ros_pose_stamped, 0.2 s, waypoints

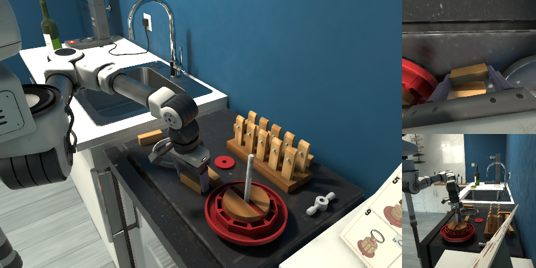R 569 -32 28, 15 1 -99, -9 100 0, 79. Base. Camera 175 -510 568, 56 63 -54, 75 -67 0
pose: {position: {x: 0.5691, y: -0.0321, z: 0.0277}, orientation: {x: -0.045, y: 0.996, z: 0.001, w: 0.078}}
gripper: {position: 0.0789}
base: {forward: 0.0000, left: 0.0000, turn_left: 0.000}

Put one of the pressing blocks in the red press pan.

pose: {position: {x: 0.5691, y: -0.0341, z: 0.0477}, orientation: {x: 0.011, y: 0.997, z: -0.003, w: 0.078}}
gripper: {position: 0.0680}
base: {forward: -0.0001, left: 0.0002, turn_left: 0.000}
